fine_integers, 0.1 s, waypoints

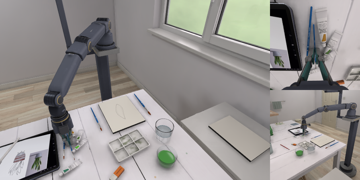R 607 -361 17, 7 0 -100, -5 100 0, 3. Camera 1123 -309 600, -72 38 -57, 46 89 1
60729,-36063,1696,-789,30726,-24,287

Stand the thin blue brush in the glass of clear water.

60773,-36541,3411,-779,30717,-38,1
